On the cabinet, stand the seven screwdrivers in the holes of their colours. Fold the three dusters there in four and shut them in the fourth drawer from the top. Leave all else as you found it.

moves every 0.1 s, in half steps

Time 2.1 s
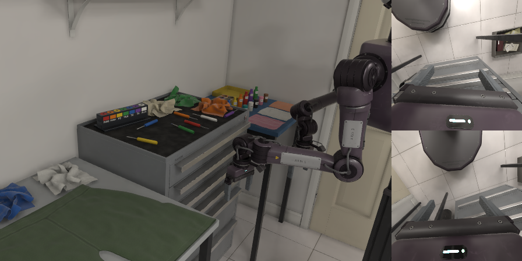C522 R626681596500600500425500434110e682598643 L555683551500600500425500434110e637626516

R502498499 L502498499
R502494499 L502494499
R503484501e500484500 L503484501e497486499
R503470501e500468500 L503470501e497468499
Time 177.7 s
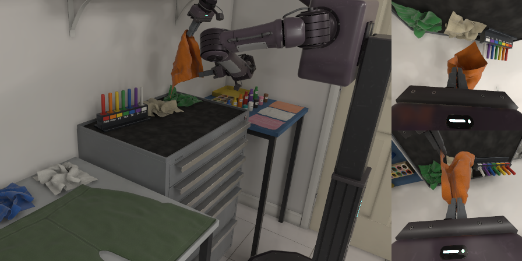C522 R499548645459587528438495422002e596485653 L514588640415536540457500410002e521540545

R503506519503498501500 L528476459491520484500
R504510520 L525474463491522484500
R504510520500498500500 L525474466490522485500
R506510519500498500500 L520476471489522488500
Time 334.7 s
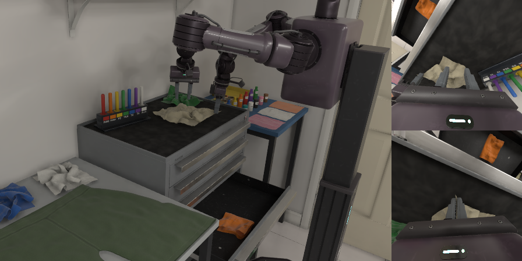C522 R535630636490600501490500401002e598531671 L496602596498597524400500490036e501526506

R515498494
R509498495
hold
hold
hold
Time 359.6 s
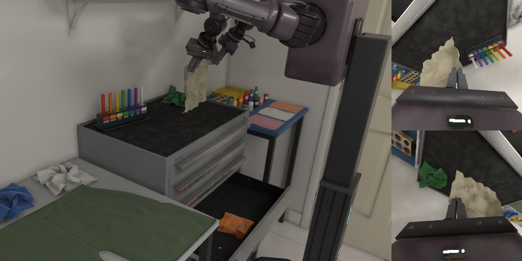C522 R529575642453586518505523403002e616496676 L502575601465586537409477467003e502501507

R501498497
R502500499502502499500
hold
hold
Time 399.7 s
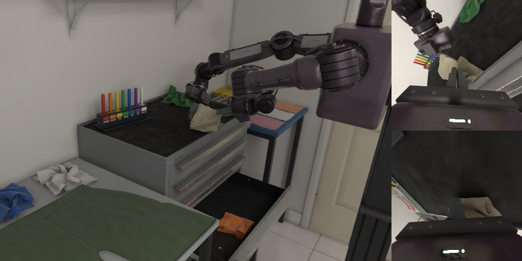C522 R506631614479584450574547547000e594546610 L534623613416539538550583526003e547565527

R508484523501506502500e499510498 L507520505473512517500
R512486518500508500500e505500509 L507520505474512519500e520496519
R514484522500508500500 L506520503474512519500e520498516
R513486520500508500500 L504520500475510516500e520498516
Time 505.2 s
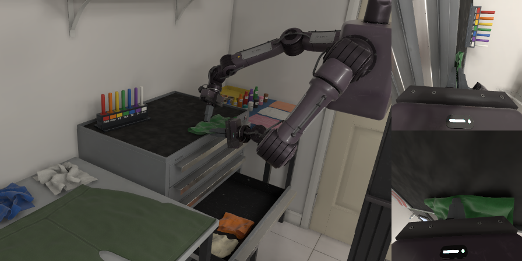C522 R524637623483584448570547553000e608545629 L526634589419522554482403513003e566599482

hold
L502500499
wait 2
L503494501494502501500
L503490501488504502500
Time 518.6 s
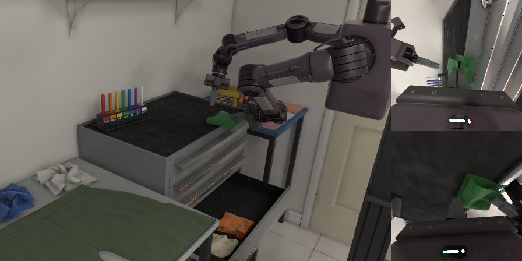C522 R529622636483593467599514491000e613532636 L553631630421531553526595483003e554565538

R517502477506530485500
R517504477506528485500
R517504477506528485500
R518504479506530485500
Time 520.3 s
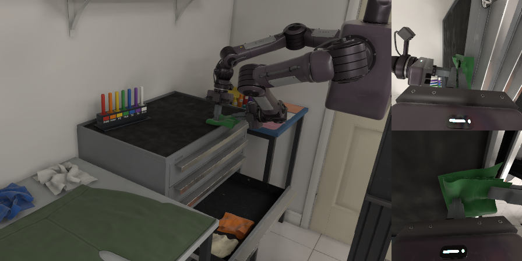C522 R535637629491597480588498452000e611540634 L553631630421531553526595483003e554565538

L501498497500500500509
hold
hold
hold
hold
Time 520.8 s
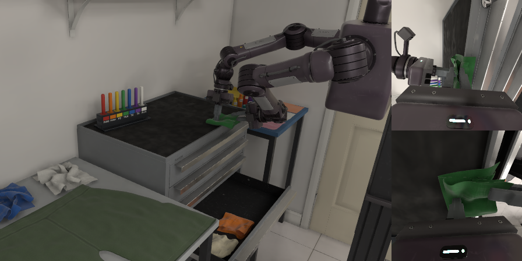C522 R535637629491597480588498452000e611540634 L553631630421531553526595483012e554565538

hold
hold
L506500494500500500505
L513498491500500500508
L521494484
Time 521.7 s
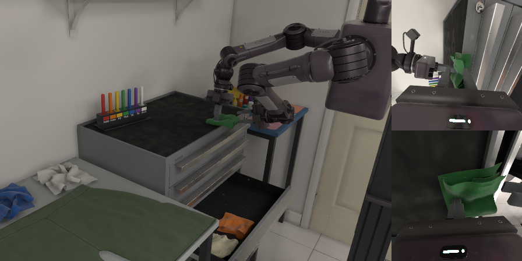C522 R535637629491597480588498452000e611540634 L559630626421531553525595483030e554564538

L521506479503496505521
L515512482504494507500
L509516484505492509516
L506512485505492509500
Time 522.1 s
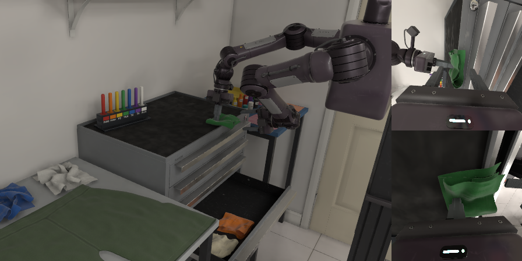C522 R535637629491597480588498452000e611540634 L563633622417525550521597487068e557566541

L505508488503494505500
L503504494
hold
hold
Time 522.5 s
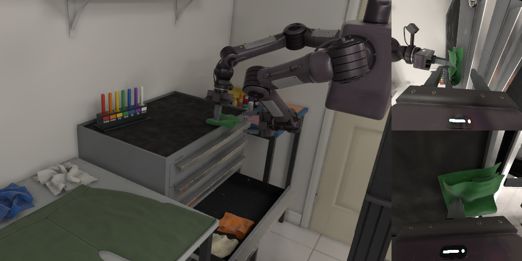C522 R535637629491597480588498452000e611540634 L564634620415523548519597488068e559567543

L493500499503500501497
L484502504503500501494
L475502509
L470502512500500500493
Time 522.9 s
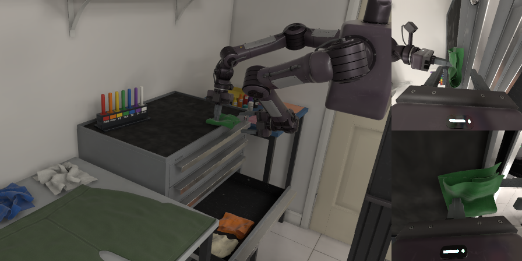C522 R535637629491597480588498452000e611540634 L561634621415522548519598489068e559567542

L467502514
L470500516
L474498515
L479498512
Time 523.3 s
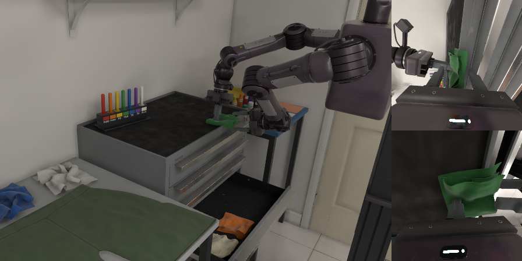C522 R535637629491597480588498452000e611540634 L553635626415522548519598489061e558567542

L484500509
L491500505
L496498502
hold
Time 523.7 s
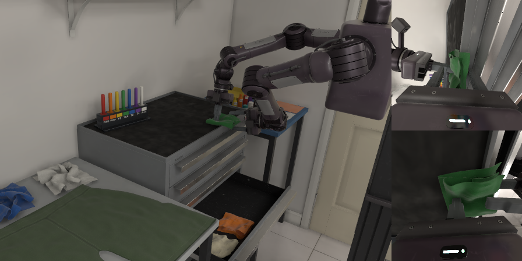C522 R535637629491597480588498452000e611540634 L551635628415522548519598489061e558567542

hold
hold
L502498495500500500491
L503496494500500500475
L504494495
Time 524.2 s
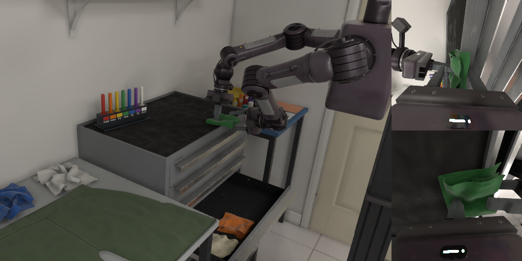C522 R535637629491597480588498452000e611540634 L551635627415522548519598489052e558567542

L504492495501502497460
L503492496501502497465
L501494497500500500470
L500498500
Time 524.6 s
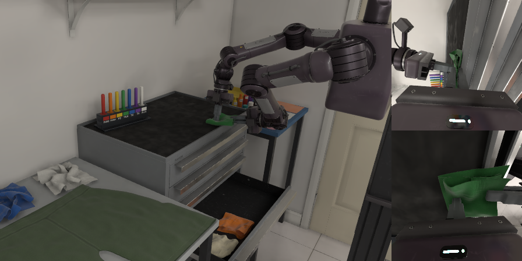C522 R535637629491597480588498452000e611540634 L551634627416523549520597489004e557566541

L500500500
L499500498
hold
hold
hold
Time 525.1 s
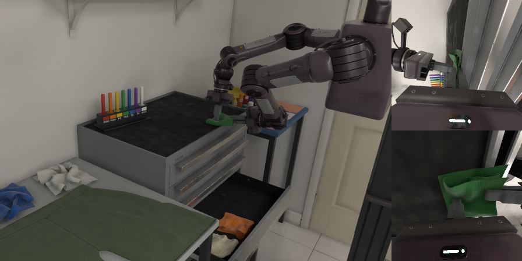C522 R535637629491597480588498452000e611540634 L551634627416523549520597489004e557566541

R503482496
R504462498 L503496496499500498500
R508444502 L510486490495500491500
R516434509502502499510 L520474482491500484500
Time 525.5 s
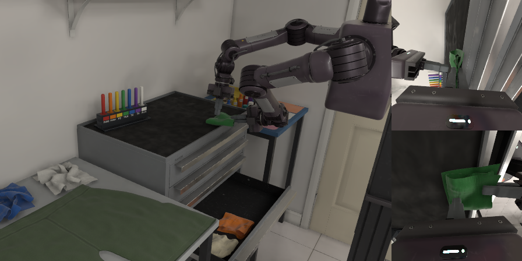C522 R535628630491598480588498452000e613536637 L552632626417528548525596486004e556566540

R532432526504504498500 L529462475489502476500
R547438540505504497516 L535458469488502470500
R549444544504504498500 L532464471496498468500
R546452538504504498522 L527478474505496468500
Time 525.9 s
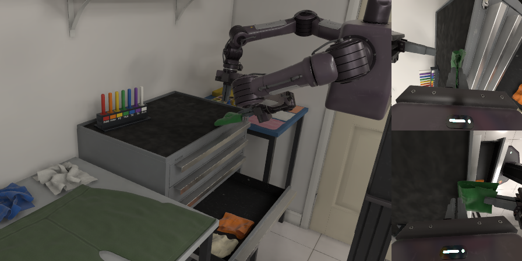C522 R545615638491598483586499449011e622527645 L559624620426549546546587481004e549571527

R545462532504504498500 L523486476509494467500
R549468526504502498509 L522488474509494467500
R555476517504502498500 L522488474509494467500
R561484512502500499505 L525486475511494466500
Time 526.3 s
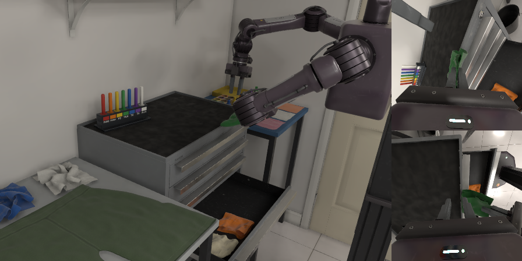C522 R554609644492599486585499447028e633522651 L564622616437562547565575488004e550582514

R562488509502500499500 L526486477512494468500
R562488509504500498505 L526488477512492468500
R561488507 L522492478509492467500
R558488507502500499504 L520498478509490467500
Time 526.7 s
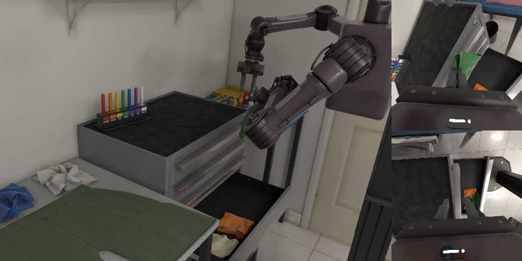C522 R569606647493599488585500447042e646521657 L570620611454574549584554499004e559594503

R554490507 L517506481510486469500
R549490505502500499504 L513514486509484470500
R544490505e534484504 L511520487507482471500e560534489
R544492505502500499504e532476500 L511524487507480471500
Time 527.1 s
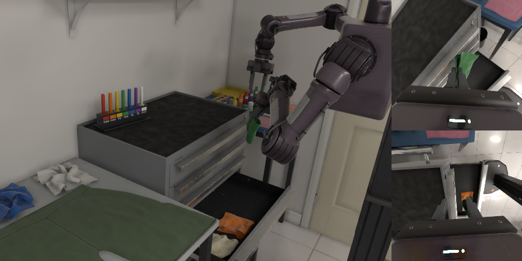C522 R580605649493599489585500447050e656520659 L572623608465580549593533513004e572603497

R544490505502500499500 L509524488507482471500
R548490503502500499504 L512524489506482469500
R548490503502500499500 L514520488507480471500
R544490505502500499504 L514520488507480471500
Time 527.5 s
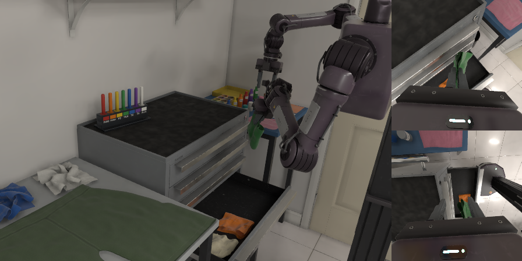C522 R590603650493599490585500447058e666519660 L575629606477584548595510529004e587609494

R544492505 L510520490507482471500
R541492505502500499500 L509520488506484474500
R526494502 L507512492505488484500e530504504
Le491500509
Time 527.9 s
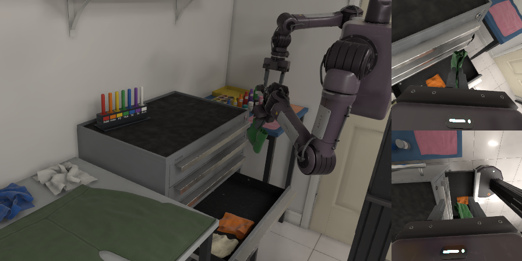C522 R598602652494599491585501447057e674520660 L577632604485585550592493538004e600611493

Le480498513
Le483498514
R501498497502500499503 Le480496513
R511496499 L506504494502496492500
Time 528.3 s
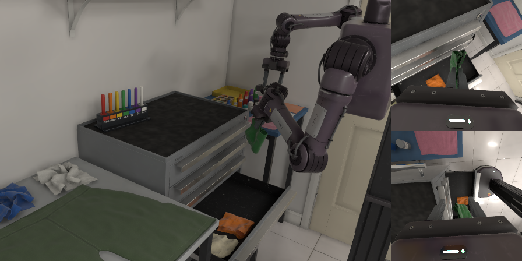C522 R597602652494599491585500447057e674520660 L576632604486586550592493539004e595611494

R521494500 L510514492505488479500e538504506
R522494499 L513522491505482472500
R513496499 L512526489504480470500
L510546492499480473500
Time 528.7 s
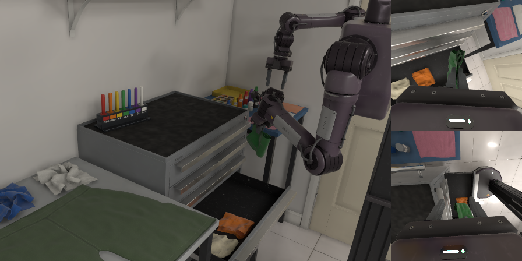C522 R601601652494599492585501447060e677521660 L579638603497586551582473550004e606612495

R501500497 L508572498489480476500
L506588503482480480500
L507594505477480483500
R501498497 L509598504477482483500e488496536
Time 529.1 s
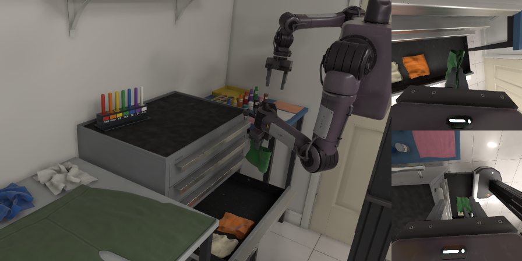C522 R601601652494599492585500447060e677521660 L580656604503592540571470564004e604611499

L511596503477482483500
L508586502478482485500
L505574502482484487500
L505556502487488489500
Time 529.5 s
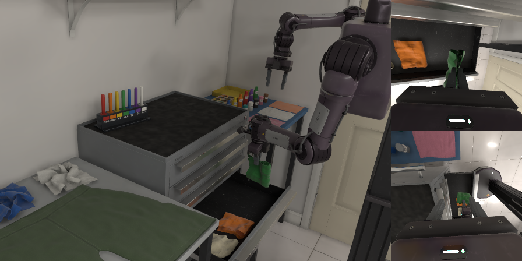C522 R601601652494599491585500447060e677521660 L582678605511597523557475578004e602610508

L504540500491492491500
L502522499495496496500
hold
hold
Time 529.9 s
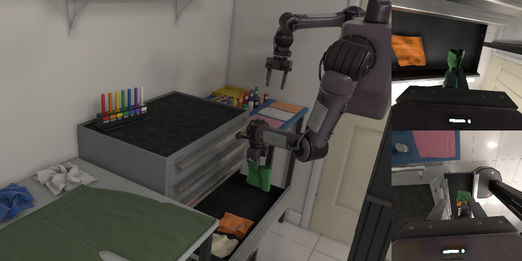C522 R601601652494599491585500447060e677521660 L583682606514597520554475580004e601609511

hold
hold
hold
hold
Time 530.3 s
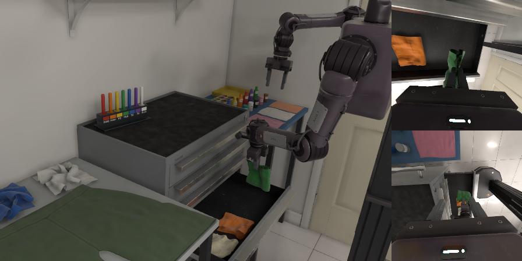C522 R601601652494599491585500447060e677521660 L583682605514597521554475580004e601609511

R497498499
hold
hold
hold
hold
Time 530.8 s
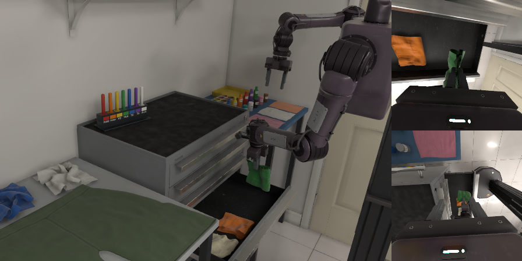C522 R600601653494599491585500447060e677520660 L583682606514597521554475580004e601609511

R501506497e495502498 L501506497e503506505
R501520497e495516498 L501520497e503520505
R503534496e496532500 L501534497e498534505
R501544497e494542501 L501544497e494540506
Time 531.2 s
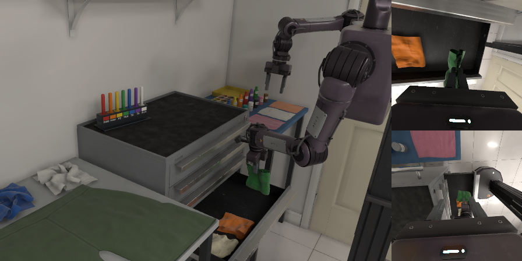C522 R600607653494599491585500447060e677524660 L583688605514597520554475580004e601613511

R500548496e494544501 L501550497e494540506
R500544496e494542501 L501546497500498500500e497538506
R501538497e496540500 L502536499e498538505
R501536497e496540500 L502534499e498538505
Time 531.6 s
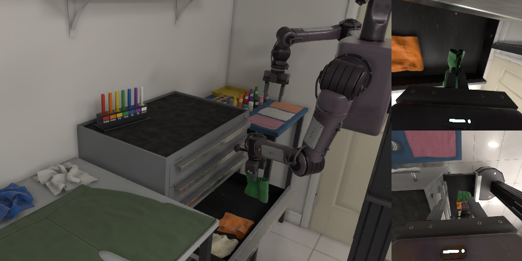C522 R600616653494599492585500447060e676534660 L583697605514597520553476581004e601622512

R503534496e496538500 L501536497e498538505
R501532497e496536500 L499532498e500538504
R501522497e497534499 L501522497e502538504
R501508497 L501508497e502520504
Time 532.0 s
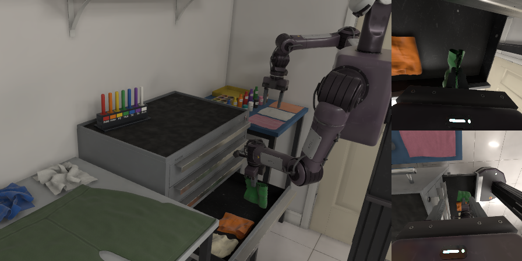C522 R600624653494599491585500447060e677542660 L583704605513597520554476581004e601631511

hold
L502498499500500500500
hold
hold
hold
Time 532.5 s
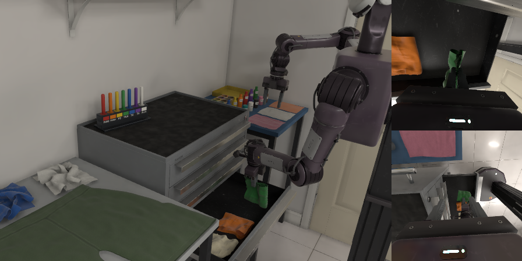C522 R600624653494599491585500447060e677542660 L583704606514597520554476581004e601632512

hold
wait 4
L503504501502500499500
L506510506505500497500
L509514513509500495500
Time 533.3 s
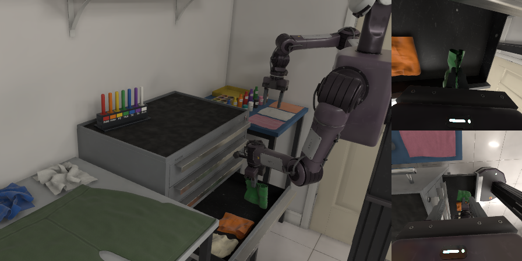C522 R600624653494599491585500447060e677542660 L583705606514597521554475581004e601631512

L510518515511500494500e482496510
L507524508512500493500
L501528497513500491500
L497528490515500490500
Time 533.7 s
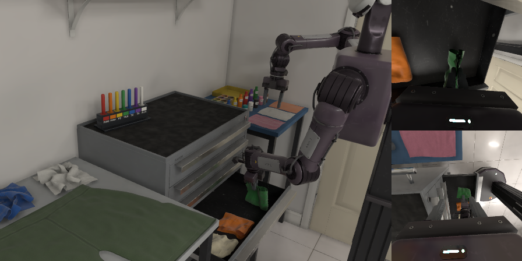C522 R600624653494599491585500447060e677542660 L585711609520593530552464577004e599631512

L493528488515500490500
L492526486516500491500
L492522486516498491500
L493522483515498490500
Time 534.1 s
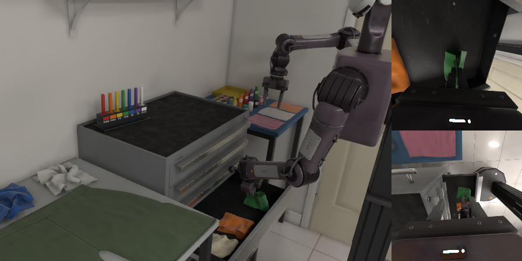C522 R600624653494599491585500447060e677542660 L583717606526588540549452573004e598632510

L491522484515500490500
L489524483514500492500
L489524481514500492500
L488526479513502491500
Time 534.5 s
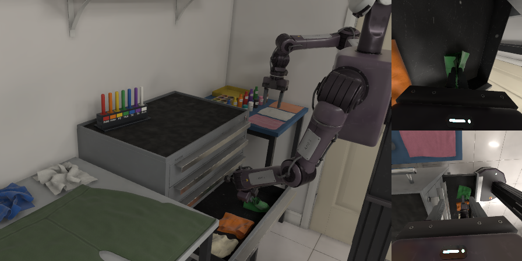C522 R600624653494599491585500447060e677542660 L581723603532581549545441567004e594631510

L488524479511500491500
L490520482511500494500
L492518486509500495500
L494512489504500495500
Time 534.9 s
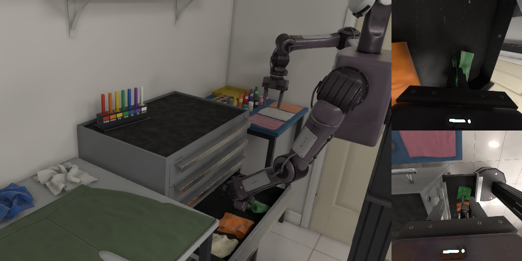C522 R600624653494599491585500447060e677542660 L578728599537575555542434562004e588629513

L497506490504500498500
L499502494
L500500496502500499500
hold
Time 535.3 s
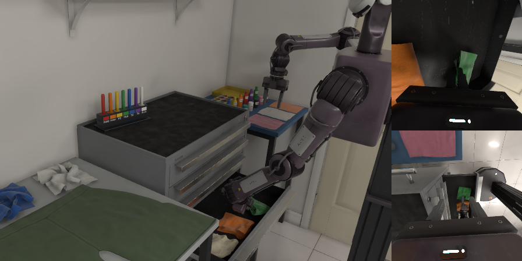C522 R600624653494599491585500447060e677542660 L577729598538573557541432561004e586628514

hold
hold
L502496499500500500528
hold
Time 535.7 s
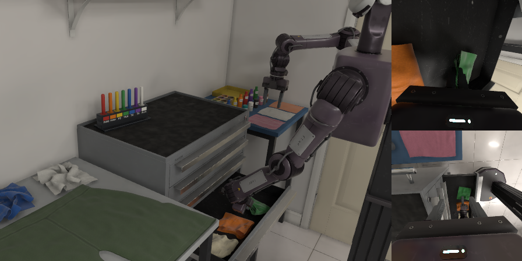C522 R600624653494599491585500447060e677542660 L577729598538573557541432561004e586628514

L503498496
hold
L501498497
hold
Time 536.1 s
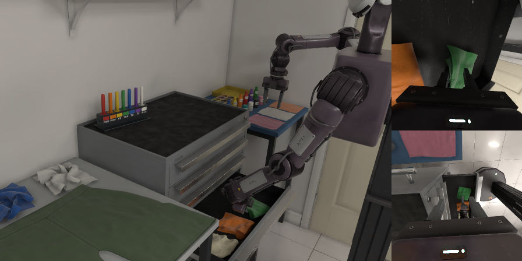C522 R600624653494599491585500447060e677542660 L578729598538573557541432561032e586628514

hold
hold
L498494492498500501512
L494492485495498503500
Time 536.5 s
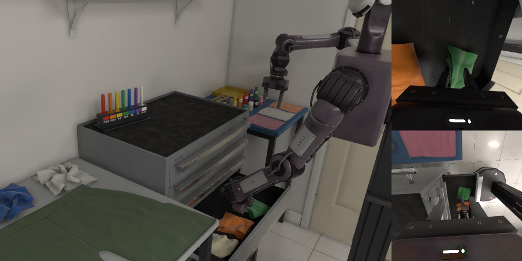C522 R600624653494599491585500447060e677542660 L577729598538574556541432561032e586628513

L489492476489498506500
L485494472487500509500
L485492472487500509500e517510477
L485488474485500510500
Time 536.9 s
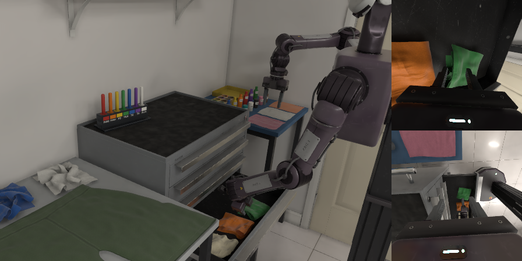C522 R600624653494599491585500447060e677542660 L574728593533581549544441567044e591631506

L490476482483500511500
L496464489483500511500
L499458489485500510500
L501458490486500508497
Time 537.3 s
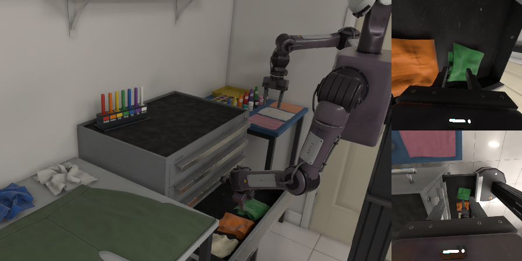C522 R600624653494599491585500447060e677542660 L573720589524589538549455575044e595633500

L504458495488500507497
L507458501489500509500
L509460500489500509500e515502503
L507460501489500506496
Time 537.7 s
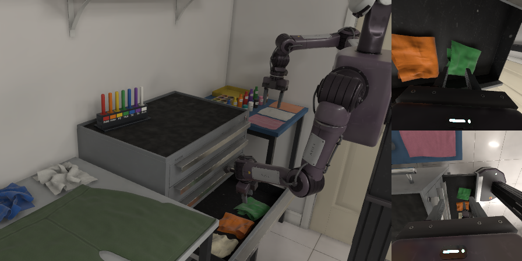C522 R600624653494599491585500447060e677542660 L574710589519594529551465578040e598633498

L507464501491500505500
L506472499491502505500
R500498496 L505480497493502504500
L502484499496500502500
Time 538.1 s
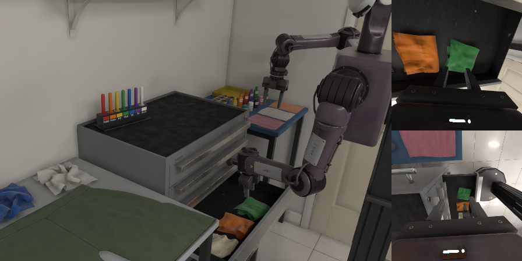C522 R600624653494599491585500447060e677542660 L575705590516596524553471580040e600633500

L502490499498500501500
L502496499
hold
hold
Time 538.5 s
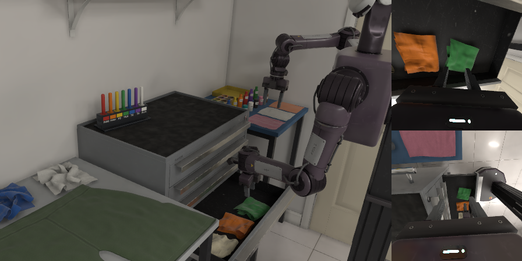C522 R600624652494599491585500447060e677542660 L575704590516596523553472580040e600633500

L507514501495500503500
L517532502490500508500
L525548504485500510500
L530562504482500512500
